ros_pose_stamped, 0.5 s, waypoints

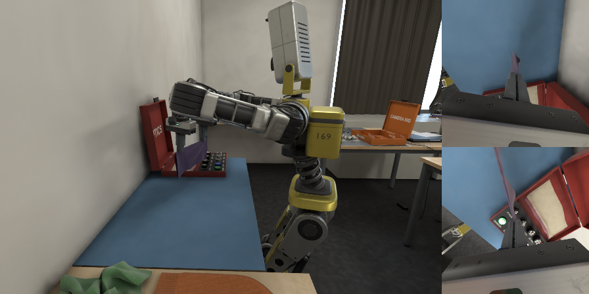R 440 -17 186, 9 -1 -100, 99 -6 9, 2. L 452 161 187, 8 -1 -100, 99 -7 8, 2. Base. Camera -39 959 466, 36 -89 -28, -93 -37 0
right_pose: {position: {x: 0.4395, y: -0.0174, z: 0.1859}, orientation: {x: 0.728, y: 0.684, z: 0.030, w: 0.032}}
right_gripper: {position: 0.0018}
left_pose: {position: {x: 0.4521, y: 0.1615, z: 0.1866}, orientation: {x: 0.730, y: 0.682, z: 0.028, w: 0.031}}
left_gripper: {position: 0.0019}
base: {forward: 0.0000, left: 0.0000, turn_left: 0.000}

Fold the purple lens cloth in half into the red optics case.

right_pose: {position: {x: 0.4797, y: -0.0491, z: 0.1850}, orientation: {x: 0.699, y: 0.712, z: 0.050, w: 0.047}}
right_gripper: {position: 0.0000}
left_pose: {position: {x: 0.4773, y: 0.1289, z: 0.1860}, orientation: {x: 0.700, y: 0.711, z: 0.050, w: 0.047}}
left_gripper: {position: 0.0000}
